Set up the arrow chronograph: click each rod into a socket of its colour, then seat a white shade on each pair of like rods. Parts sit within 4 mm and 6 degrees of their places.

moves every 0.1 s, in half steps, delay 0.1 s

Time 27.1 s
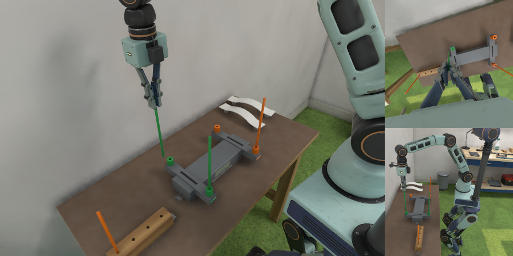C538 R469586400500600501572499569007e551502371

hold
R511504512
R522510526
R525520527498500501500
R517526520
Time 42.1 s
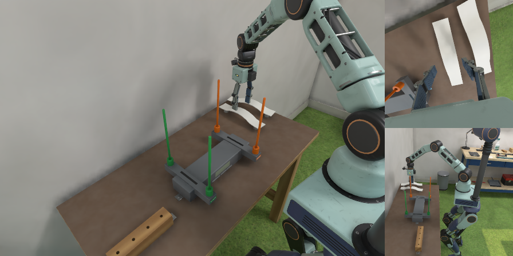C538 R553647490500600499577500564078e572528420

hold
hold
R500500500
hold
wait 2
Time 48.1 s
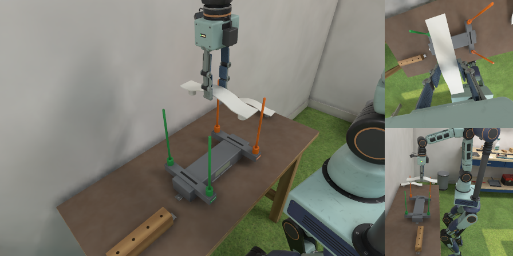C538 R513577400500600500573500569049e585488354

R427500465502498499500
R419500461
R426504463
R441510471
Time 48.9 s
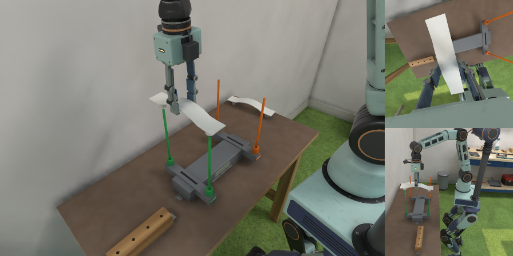C538 R490581388500600500572500569049e571492361

R501530502
R500528500
R500516500
hold
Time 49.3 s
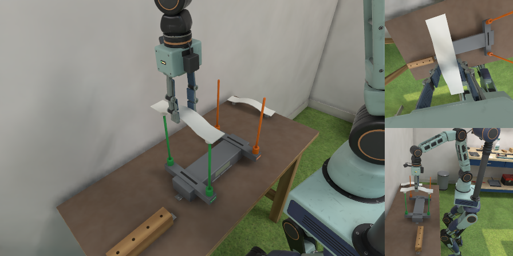C538 R490588388500600500572500569049e570492362

hold
R500504500500500500529
hold
hold
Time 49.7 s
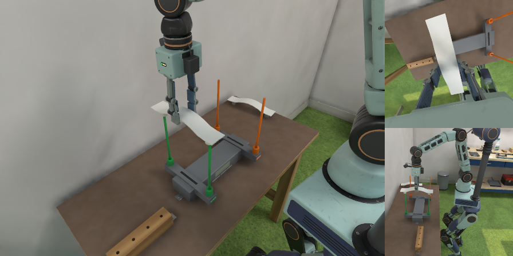C538 R490588388500600500572500569049e570492362

hold
R500498500
hold
hold
hold
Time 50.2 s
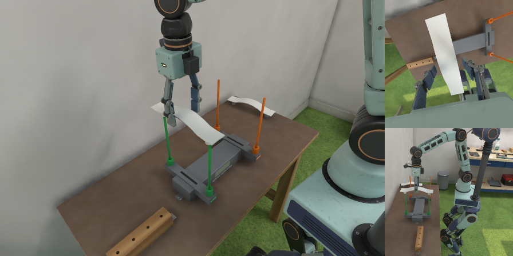C538 R490589388500600500572500569078e570492362

R501470502
R504444509
R521446532
R537466557500498500500
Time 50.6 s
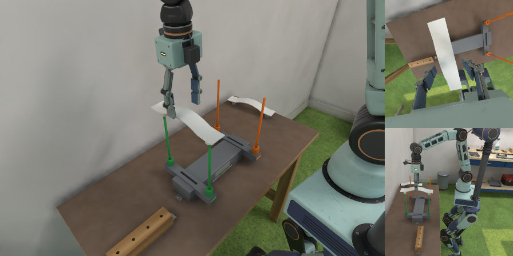C538 R491581390500600500572500569078e571492361

R550490578
R556506586
R560512592499498498500
R560508592
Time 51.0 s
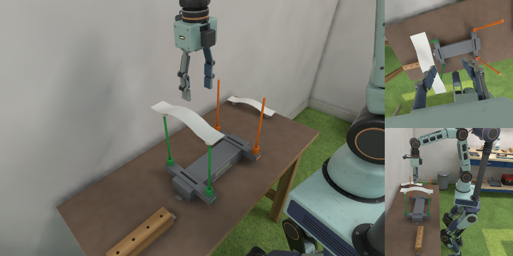C538 R500579404500600500571500570078e576491362

R558504592
R558502592
R560502592
R558502592500498500500
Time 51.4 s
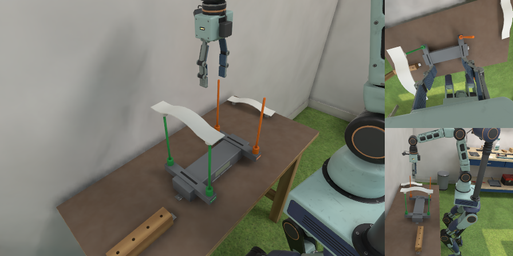C538 R515580427500600500571500571078e577491367

R558508592
R556516590
R558526589503498500500
R557536587
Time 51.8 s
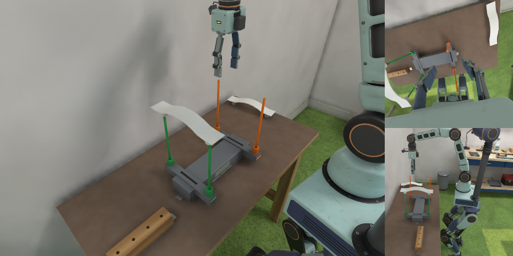C538 R528583447500600499570501572078e577494376

R552548581
R550556578502498499500
R546564573
R544570570
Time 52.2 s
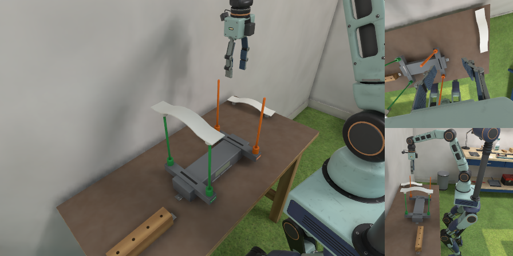C538 R539593465500600500569500573078e576499387

R541578566
R539578563501498502500
R541580562
R542580564
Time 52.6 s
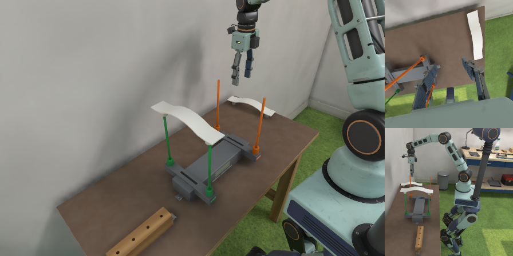C538 R548610479500600499568501573078e576507401

R540580565
R539578563502498499500
R542580564
R541580562
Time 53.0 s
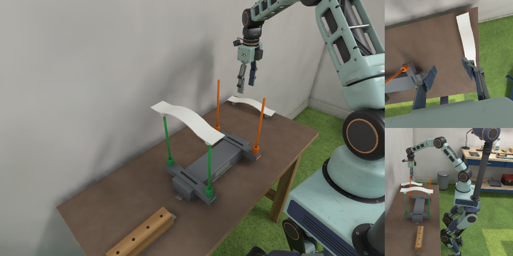C538 R557628493500600499567500574078e577519414

R540576560
R537574560503498500500
R531562549
R521542535
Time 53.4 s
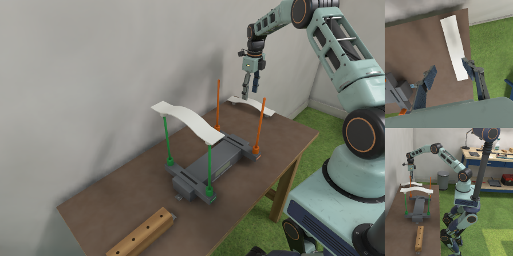C538 R566644506500600499566500575078e580536426

R510522520
R504510509
hold
R501500502
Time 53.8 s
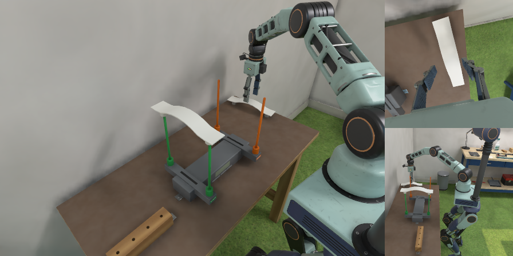C538 R568649510500600500566500575078e581544430

hold
hold
hold
R504516505
R507534510500498500500
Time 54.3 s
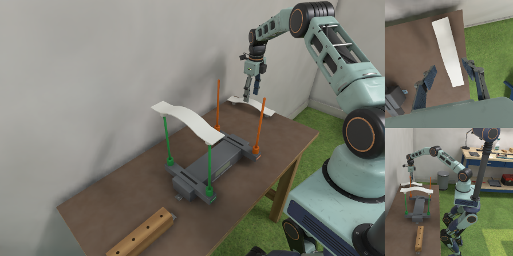C538 R568649510500600500566499575078e581544430

R507542510
R504534505
R501520502
R500510500
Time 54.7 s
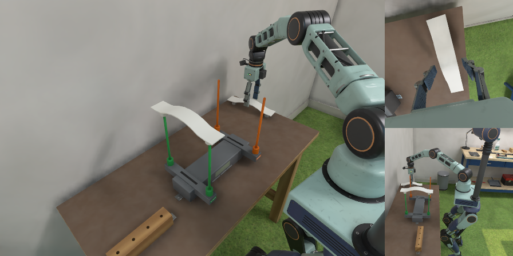C538 R569657511500600500566500575078e582550432

R500504500
hold
R500502500
hold
hold
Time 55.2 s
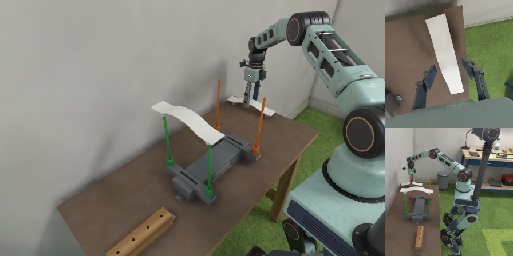C538 R569658511500600500566500575078e582550433

hold
R500500500500500500467
hold
hold
hold
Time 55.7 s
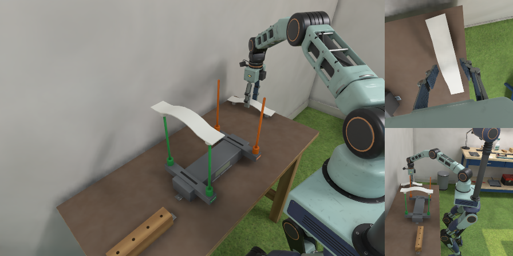C538 R569658511500600500566500575061e582550433

hold
hold
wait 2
R498470494
R497440485
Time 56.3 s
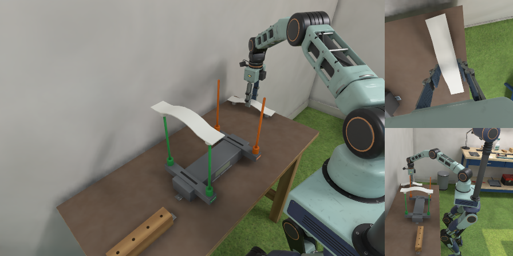C538 R569658511500600500566500575049e582550433

R495418466
R492418446498502501500
R491416434498504501500
R489420431
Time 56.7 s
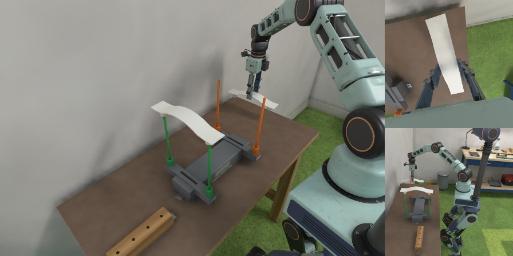C538 R568641503500600501567499575049e582534426

R488420429497502500500
R489422428497502500500
R491422430497504500500
R491422430
